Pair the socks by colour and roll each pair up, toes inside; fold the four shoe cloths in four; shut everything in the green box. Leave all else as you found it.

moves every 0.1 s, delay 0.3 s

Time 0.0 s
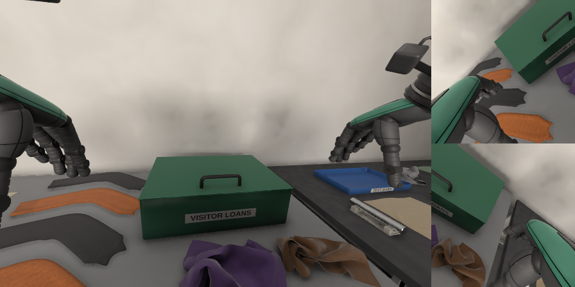C514 R576526322500600501488499599096t515488623i521606624m504606625r487607622l472604602e623508231 L455525288500600500513500401096t515512623i521394624m504394625r487393622l472396602e389513229 E493494

hold
E502510
E508535
E515569
E521597
E523609
E521600
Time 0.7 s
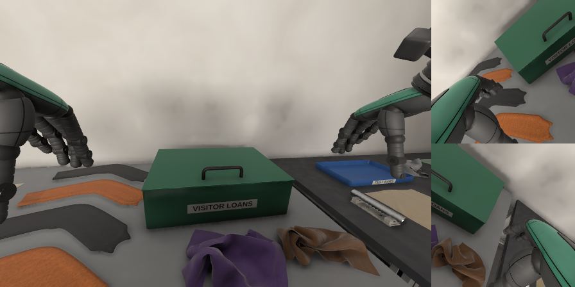C521 R578523320500600501490499600096t515488623i521606624m504606625r487607622l472604602e623505229 L457522290500600500510500401096t515512623i521394624m504394625r487393622l472396602e389510232 E494501

E515572
hold
hold
hold
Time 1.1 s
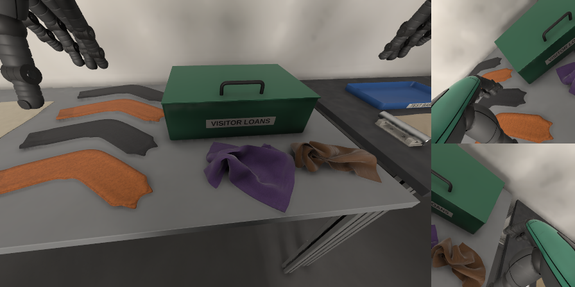C544 R586513318500600501498499600096t515488623i521606624m504606625r487607622l472604602e623495223 L462512296500600500503500400096t515512623i521394624m504394625r487393622l472396602e390500244 E499523

hold
hold
hold
hold
E510499
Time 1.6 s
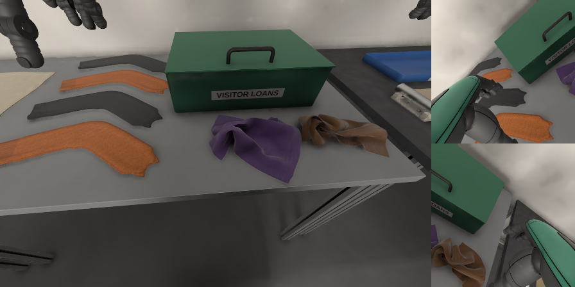C549 R587511318500600501500499600096t515488623i521606624m504606625r487607622l472604602e623493222 L464510298500600500501500400096t515512623i521394624m504394625r487393622l472396602e390498248 E500529

E535497
E568495
E600494
E621493
E626493
E613493
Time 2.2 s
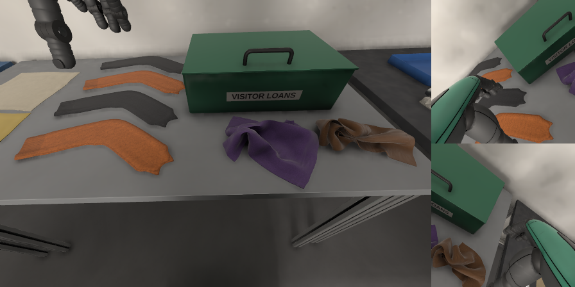C548 R601512303500600501516499599096t515488623i521606624m504606625r487607622l472604602e622494203 L476511304500600500485500401096t515512623i521394624m504394625r487393622l472396602e396499265 E510528

E584495
hold
hold
hold
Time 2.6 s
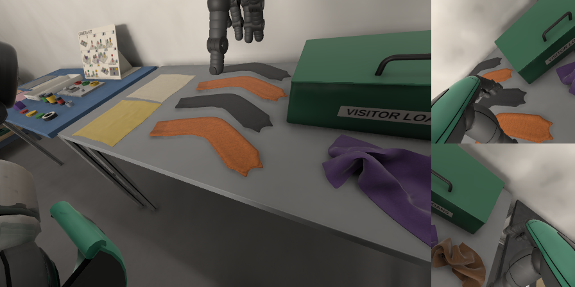C541 R627515247500600501560499580096t515488623i521606624m504606625r487607622l472604602e598497149 L517514307500600500440500420096t515512623i521394624m504394625r487393622l472396602e428502311 E539526

hold
hold
hold
hold
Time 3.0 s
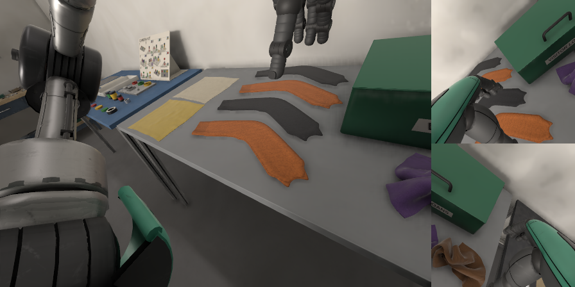C539 R629516233500600501569499572096t515488623i521606624m504606625r487607622l472604602e589498139 L526515305500600500431500427096t515512623i521394624m504394625r487393622l472396602e439503319 E546526

E495504
E475522
E443550
E409580
E384602
E374611
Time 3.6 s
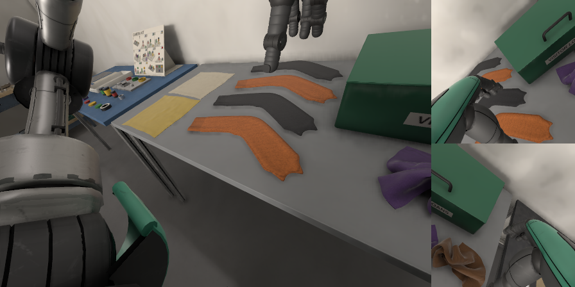C542 R629514240500600501565499576096t515488623i521606624m504606625r487607622l472604602e593497144 L523514306500600500435500424096t515512623i521394624m504394625r487393622l472396602e434502316 E543528

E381604
E406583
E441551
hold
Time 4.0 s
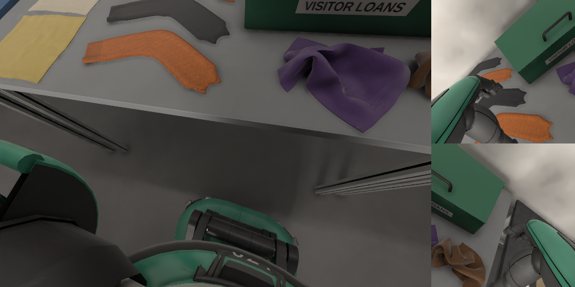C575 R605503309500600501519499598096t515488623i521606624m504606625r487607622l472604602e622485209 L479503314500600500482500402096t515512623i521394624m504394625r487393622l472396602e398490279 E512556

hold
hold
hold
hold
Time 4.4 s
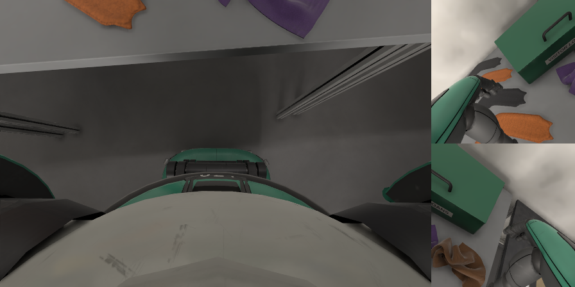C586 R588501331500600501500499600096t515488623i521606624m504606625r487607622l472604602e623483235 L464500312500600500500500400096t515512623i521394624m504394625r487393622l472396602e391488262 E500566

hold
E500498
E500483
E500454
E500420
E500390
E500373
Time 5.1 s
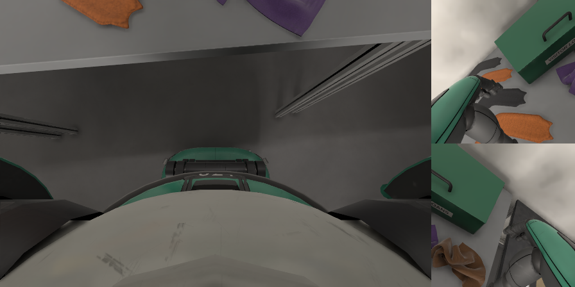C584 R587501331500600501500499600096t515488623i521606624m504606625r487607622l472604602e623483235 L463501311500600500501500400096t515512623i521394624m504394625r487393622l472396602e390489261 E500564

E500372
E500388
E500417
hold
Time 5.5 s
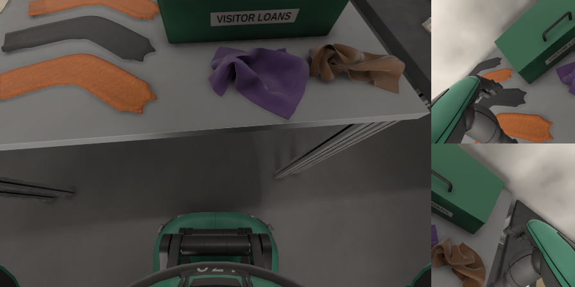C558 R587508320500600501500499600096t515488623i521606624m504606625r487607622l472604602e623490225 L464507301500600500501500400096t515512623i521394624m504394625r487393622l472396602e390495251 E500538

hold
hold
hold
hold
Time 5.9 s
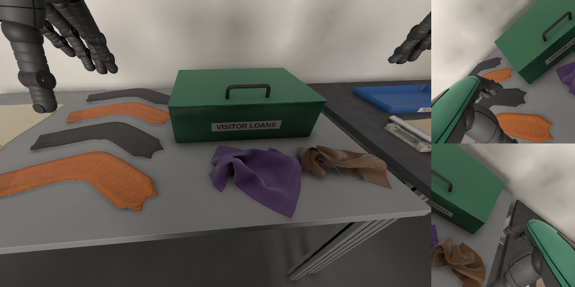C539 R587515315500600501500499600096t515488623i521606624m504606625r487607622l472604602e623497220 L464514296500600500501500400096t515512623i521394624m504394625r487393622l472396602e390502245 E500519

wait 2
B501501500
B503507501
B508517503
B513528504
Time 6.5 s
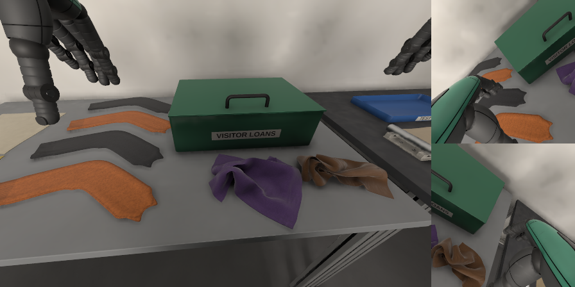C538 R587516315500600501500499600096t515488623i521606624m504606625r487607622l472604602e623498220 L464515296500600500501500400096t515512623i521394624m504394625r487393622l472396602e390503245 E500517

R495499502 B517537505
B521544507
B524551508
B526556508
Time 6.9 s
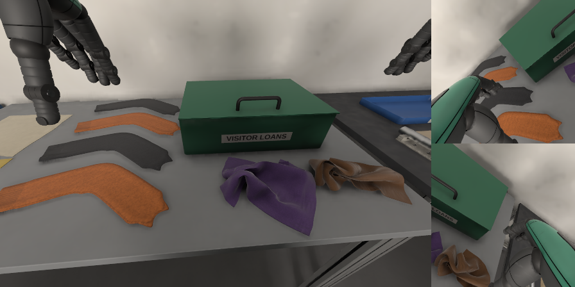C538 R587516315499600501500499600096t515488623i521606624m504606625r487607622l472604602e623498220 L464515296500600500501500400096t515512623i521394624m504394625r487393622l472396602e390503245 E500517

B527559508
B528560509
B528560509
B527559509
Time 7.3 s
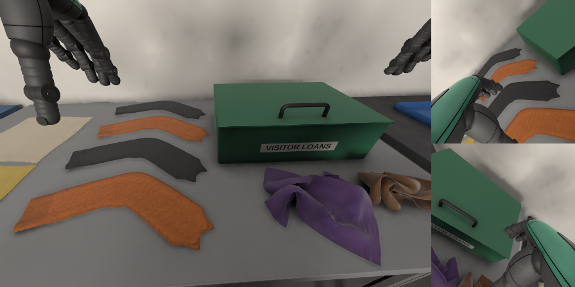C538 R587516315500600501500499600096t515488623i521606624m504606625r487607622l472604602e623498220 L464515296500600500501500400096t515512623i521394624m504394625r487393622l472396602e390503245 E500517

B525555508
B523550508
B520543507
B516534505
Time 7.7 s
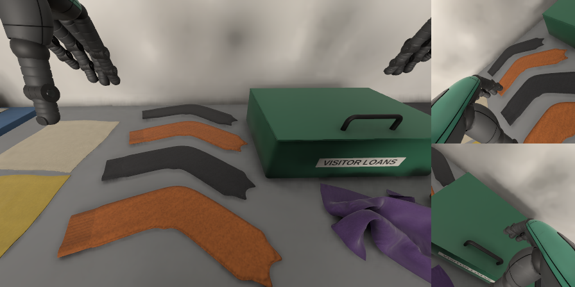C538 R587516315500600500500500600096t515488623i521606624m504606625r487607622l472604602e624498219 L464515296501600500501500400096t515512623i521394624m504394625r487393622l472396602e391503245 E500517

B512525503
B507516502
L503498498
hold
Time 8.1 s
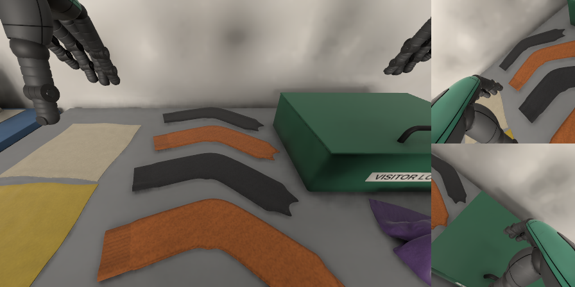C538 R587516315500600500500500600096t515488623i521606624m504606625r487607622l472604602e625498218 L464515296501600500501500400096t515512623i521394624m504394625r487393622l472396602e393503244 E500517

hold
hold
hold
hold
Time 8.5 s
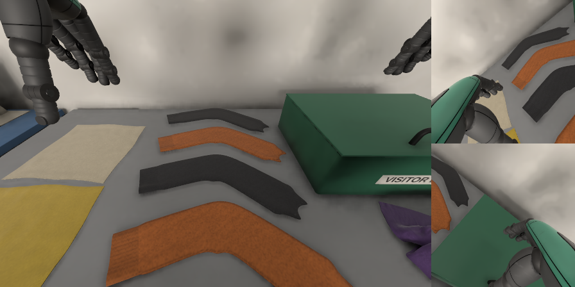C538 R587516315500600501500499600096t515488623i521606624m504606625r487607622l472604602e623498220 L464515296500600500501500400096t515512623i521394624m504394625r487393622l472396602e390503245 E500517

hold
hold
R496498499t500501500i500499500r500499500 L500500510i500501500m500501500r500501500
R491497499m500498500r500498500l500499501 L500501522i500501500m500501500r500502500l500501501
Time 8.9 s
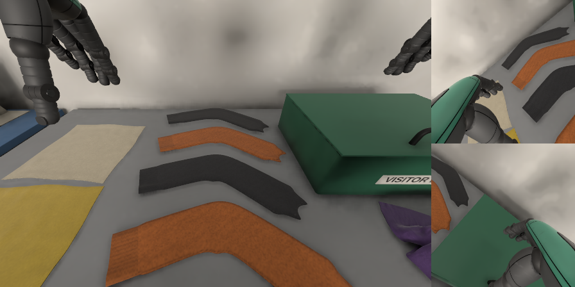C538 R587516315500600501500499600096t515488623i521606624m504606625r487607622l472604602e623498219 L464515296500600500501500400096t515512623i521394624m504394625r487393622l472396602e391503245 E500517

R488496499t500506502i500497501 L500502530t500493502i500503501m500503500
R487495499t500502501i500498501m500497500r500498500l500498501 L500502534t500498501i500502501r500502500l500502501
R486494498 L500503538t500497501i500503501m500501500
R484493498t500501500i500498500m500498500r500498500 L500504541m500502500r500503500e512498514
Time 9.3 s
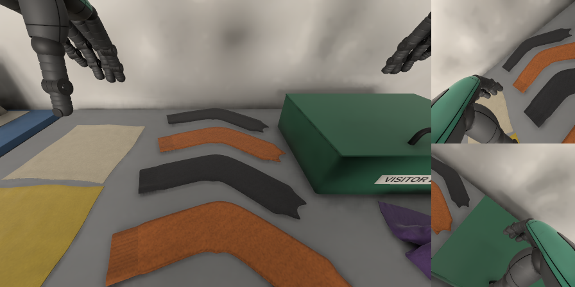C538 R585515315500600501500499600096t515489623i521604624m504605625r488605622l472604603e623497220 L464515302501600500501500400096t515512623i521396624m504395625r488395622l472396603e392503247 E500517

R483493498t500504501i500498501m500499500r500498500l500499501 L500506544t500495501i500502500m500501500r500502500l500501501e514497515
R482493498t500511502i500495501m500498500r500497500l500498501 L500508545501499501500t500498500i500501500m500502500r500502500l500499500
R482492498500499500500t500501500i500499500m500499500l500499501 L500510546t500496501i500502501r500502500l500502501
R482492498t500508502i500495501m500497500r500497500l500498501 L500512547t500488502i500507501m500505500r500503500l500503502
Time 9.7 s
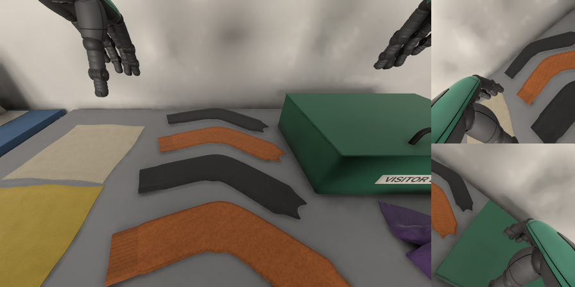C538 R578512314500600501500499600095t515492624i521601625m504603625r488603622l472602604e619492220 L464517321501600499501499400094t515507625i521399626m504397625r488398622l472398603e398503255 E500517

R481492498t500496499i500501499l500502499 L500515548t500499500i500502500m500501500
R481492498t500501500i500499500r500497500l500498501 L500517546t500492501i500503501m500502501r500503500l500501501e518505517
R481493498t500511501i500493501m500496500l500497501 L500519544502500500500t500506498i500497499m500502500e518505516
R482492498t500499499i500497500m500496500r500497500l500498501 L500520542t500501500i500501500m500502500r500503500l500502501e520507518
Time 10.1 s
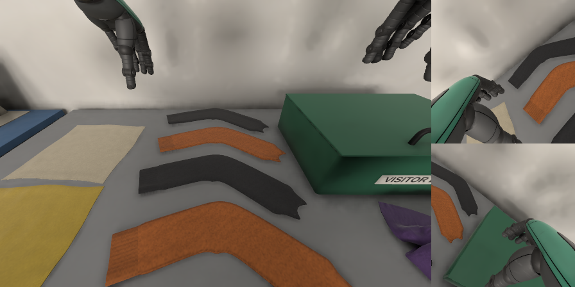C538 R571509313500600501499499600085t515499626i521597626m504601625r488600622l472600605e617488221 L464521339500600499501499400082t515499626i521404627m504400625r488400622l472401605e403504262 E500517

R483492498t500498500i500501500m500499500l500498501 L500521540t500489501i500508501m500505500e521507517
R484493498t500506500i500497500m500497500r500498500l500498501 L500521536501500500500t500499499i500496498r500503500l500501500
R485494498t500499499i500500499l501500500 L500521532i500497498m500503500
R486494498499500500500t500497498i500499499m500497500r500498500l501500500 L500520529t500503500i500490498l500501500
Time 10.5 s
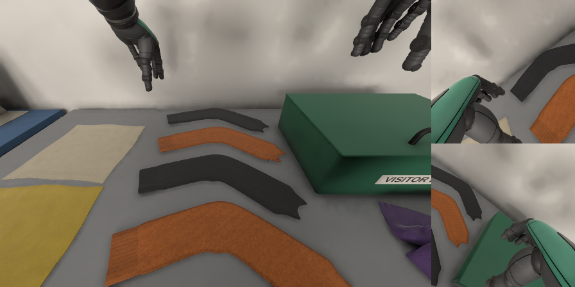C538 R562505312500600501499499600081t515500626i521594626m504596625r488596622l472598605e611482223 L464531360500600499501499400078t515499626i521409628m504403625r488404621l472404606e414507271 E500517

R488495498t500495498i500501499l500498501 L501519524t500485501i500501500m500506500r500501500
R491496499t500503500i500498500m500497500 L501516519t500501500i500493498m500501500
R495498499t501514501i500492501m500495500l500498501 L500509511501500501500i500501498
Rt500499500i500501500m500501500 L500502504i500497498
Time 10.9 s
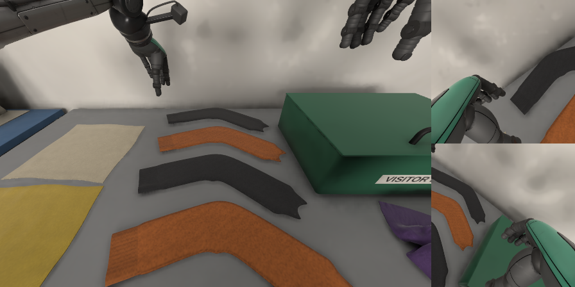C538 R556503312500600500499500600079t515499625i521594625m504594625r488594622l472597606e608479224 L464540372501600499501499400074t515495626i521405627m504407626r488406621l472405607e422511277 E500517

R500499499t500496499m500502500 Lt500504499i500500499
Ri500504499 Lt500498500i501500500m500501500
Lt501483500i500508501m500505499
Lt500500499i500501500m500500499
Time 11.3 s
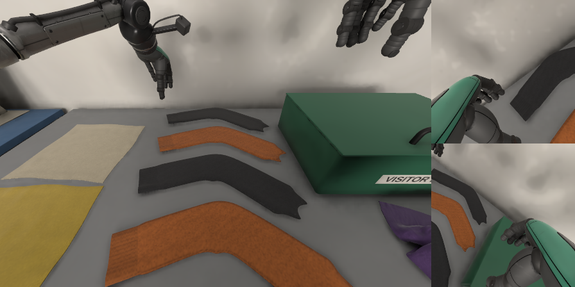C538 R555503311500600500499500600074t515503625i521592626m504593625r488594622l472595607e607478224 L464542375500600500501500400078t515499625i521405626m504407626r488406621l472405607e425513278 E500517

Lt500505499i500500499m500498500
R503498499
R508497499501501501500
R515495499502503501500e505503491
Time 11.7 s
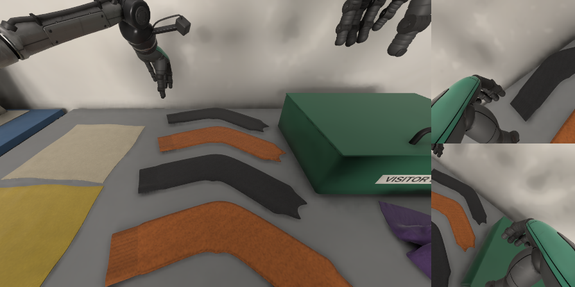C538 R555503312500600500499500600078t515501624i521593625m504593625r488594622l472595607e607478224 L464542375500600500501500400069t515492625i521408626m504409625r488406621l472405607e425513278 E500517

R520494498503505502500e506503488
R525493497503506502500e508505486
R530492496503507502500e510507485
R535492495503508503500e511510483
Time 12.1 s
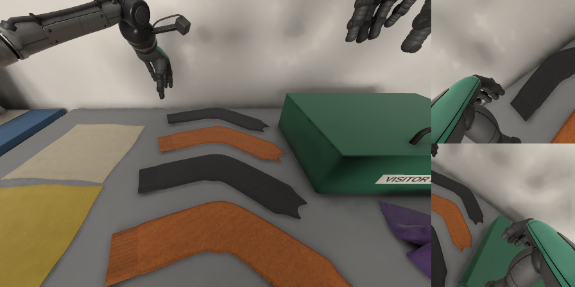C538 R559501311499600502502498600078t515501624i521593625m504593625r488594622l472595607e608479222 L464542375500600500501500400077t515499624i521407625m504407625r488406621l472405607e425513278 E500517

R538493494504508504500e513513481
R541495492504508505500e514516480
R543497490504509506500e515518480
R543500489503509506500e515521481
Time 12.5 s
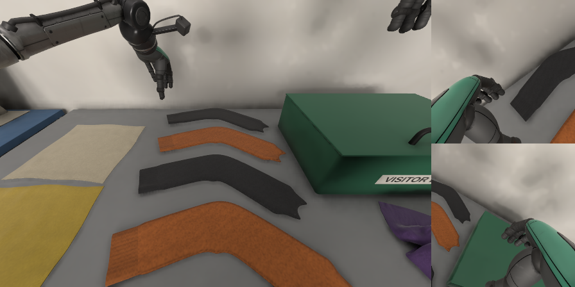C538 R572498310494600507513494599078t515501624i521593625m504593625r488594622l472595607e612482216 L464543375500600500501500400078t515499624i521407625m504407625r488406621l472405607e425513278 E500517

R542503490503508507500e515523483
R540507491503507508500e515527485
R536511492503506509500e515530488
R531515493502505509500e514532492
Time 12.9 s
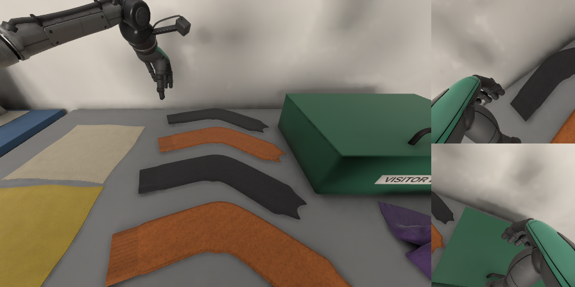C538 R592498306485598514527490596078t515501624i521593625m504593625r488594622l472595607e621494206 L464543376500600500501500400078t515499624i521407625m504407625r488406621l472405607e425513278 E500517

R525517496501503508500e513532496
R518519500501501508500e512532502
R510520504501499508500e511532507
R502521508501498507500e509531512
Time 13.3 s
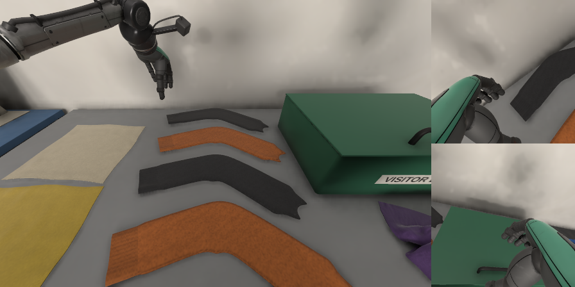C538 R604503304474595519535491593078t515501624i521593625m504593625r488594622l472595607e626504202 L464543375500600500501500400078t515499624i521407625m504407625r488406621l472405607e425513278 E500517

R494520512500496506500e507527516
R486518514500494505500e506526522
R480514516500493503500e504522526
R474510517501492501500e503515528
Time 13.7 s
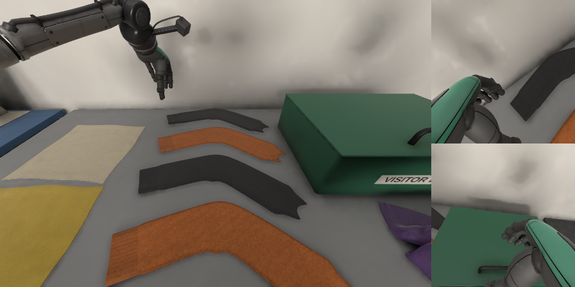C538 R607512306462591520534493594078t515501624i521593625m504593625r488594622l472595607e630518204 L464543376500600500501500400078t515499624i521407625m504407625r488406621l472405607e425513278 E500517

R469508517500491499500e500511529
R467504516500491497500e498506532
R468504515499491496500
R469504513497492495500e494503536
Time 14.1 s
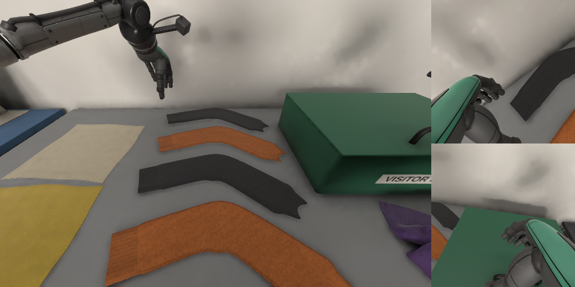C538 R597517313457589515523494597078t515501624i521593625m504593625r488594622l472595607e632527215 L464542375500600500501500400078t515499624i521407625m504407625r488406621l472405607e425513278 E500517

R470503512497492493500e494487525 Le499502501
R472499510497493491500e494480520
R474496507498494490500e492479520 Le500498500
R476496505498495489500e490481519
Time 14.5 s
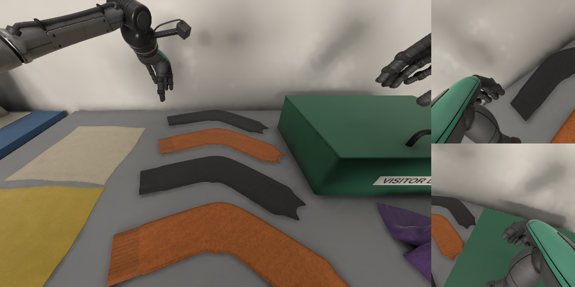C537 R584520319462592507510496599078t515501624i521593625m504593625r488594622l472595607e630530230 L464543376500600500501500400078t515499624i521407625m504407625r488406621l472405607e425513278 E500517

R481497504499496489500e490483516
R484495504499497490500e491482512
R487496503499498490500e491483511
R490495502500499490500e492484508
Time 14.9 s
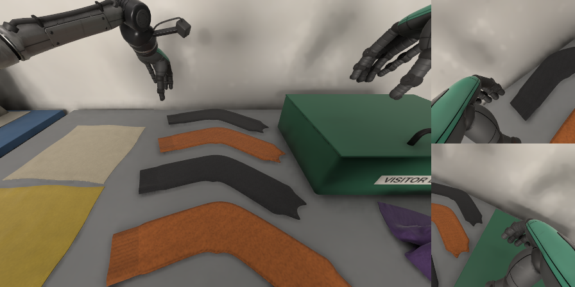C537 R574519322476597501501499600078t515501624i521593625m504593625r488594622l472595607e627522239 L464543376500600500501500400078t515499624i521407625m504407625r488406621l472405607e425513278 E500517

R492494501500500491500e493483504
R494495500500500493500e494486503
R496496500500500494500e495489502
R498497500500500496500e496492502
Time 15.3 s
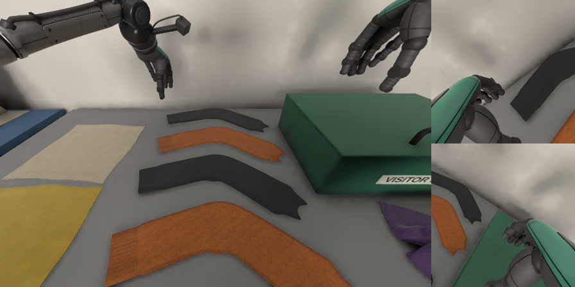C538 R569517323491600500498500600078t515501624i521593625m504593625r488594622l472595607e623514243 L464543375500600500501500400078t515499624i521407625m504407625r488406621l472405607e425512278 E500517

R499498500500500497500e498496501
Re499497500
hold
hold
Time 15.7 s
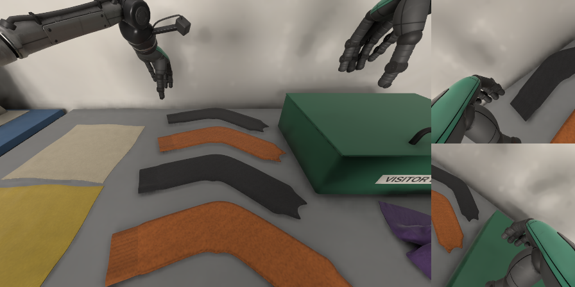C538 R568515323499600500499500600078t515501624i521593625m504593625r488594622l472595607e621509244 L464542375500600500501500400078t515499624i521407625m504407625r488406621l472405607e425512278 E500517

hold
R492500508t500501500i500499500m500499500r500499500l500499500 L500501503t500499500i500501500m500501500r500501500l500501501
R484500517t500502500i500498500m500498500r500497500l500498501 L500502506t500498500i500503500m500502500r500503500l500502501
R478501525t500506501i500496501 L500504509t500494501i500504501m500501500
R476502528t500503500i500497500m500498500l500497501 L500506510t500497500i500503500m500502500l500503501
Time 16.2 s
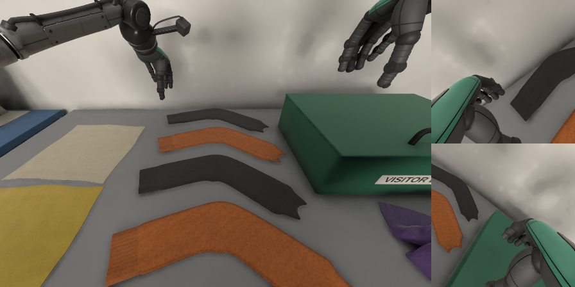C538 R568515323500600500498500600078t515501624i521593625m504593625r488594622l472595607e620508244 L464543376500600500501500400078t515499624i521407625m504407625r488406621l472405607e425512278 E500517

R474504531t500505500i500497500r500498500 L500507510t500495500i500503500r500502500
R473506534t500513500i500494500m500497500r500496500l500497501 L501508510t500487500i500507500m500504500r500504500l500503501
R472509538t500501500i500498500m500496500e470492526 L501509510t500499500i500502500m500504500
R473512540t500508500i500494500m500496500r500496500l500497501 L500511510t500493500i500505500r500504500l500504501
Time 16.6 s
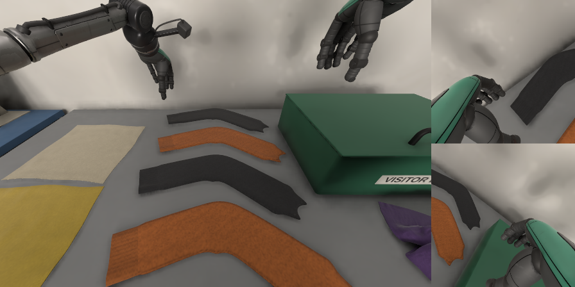C538 R559516333500600499498501600071t515505625i521590626m504591625r488591622l472593608e613505253 L464545379500600500501500400071t515495625i521410626m504408625r488409621l472407608e429514279 E500517

R475517541t500497500i500499500m500498500r500498500 L500512509t500503500i500501500m500504500
R477522542t500503500i500498500r500496500l500496500 L500513509t500500499i500503500r500503500l500504500
R481528541t501512499i500493500m500496500 L501513508t500499500m500501500r500503500
R485533538t500501500i500497500m500495500r500496500l500497500 L500515506t500491499i500505500m500501500r500505500l500504500
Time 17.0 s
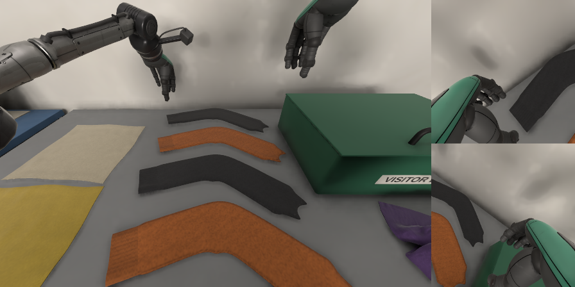C538 R546520351500600499498501600058t515512625i521584625m504587625r488587622l472589609e597502267 L464550384500600499501499400059t515488625i521416625m504413625r488413621l472411609e435517282 E500517

R490538533m500495500r500497500l500498500e478514516 L500514505t500498500i500502500m500504500
R493541527t499496500i500499500m500495500r500496500l500496500e484515512 L500514504t500491499i500506499r500504500l500503500
R496542521i500499500l500497500 L501514503t500501500i500501500m500502500
R499543517t500502500i500497500 L501513502t500500501i500502500m500505500r500503500l500503500
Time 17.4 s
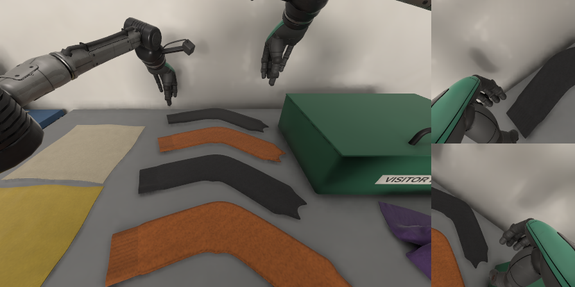C538 R539531366500600499498501600048t516519624i521579626m504584625r488583622l472585609e587506275 L465555387500600499501499400055t515486624i521418625m504415625r488417621l472415609e438519283 E500517

R501541512t500503500r500498500l500498500 L500513501t500496500i500503500m500503500
R500538508t501511498i500494499m500497499r500497500l500497500 L500511501t500499500i500502500l500503500
R501532505t500501500i500499500m500499500 L500509501t500498500m500501500r500502500
R501527503t501510498i500494499m500496499l500499500e501508501 L500508500t500502500m500502500
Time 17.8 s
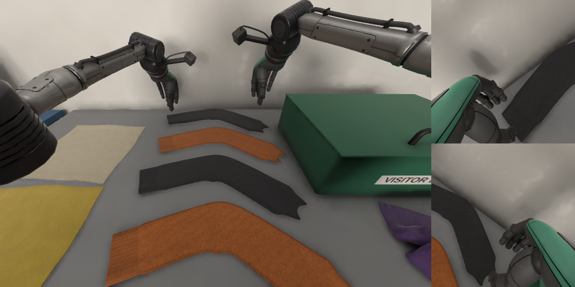C538 R537550376500600499498501600049t515515624i521579626m504579625r488580622l472581609e581514280 L465562389500600500501500400047t515483624i521422625m504419625r488421621l472419609e440523284 E500517

R501516501t500496501i500502501m500499501e501503500
Ri500502500
Rt499494501 L500499499t500501500
Ri500501500
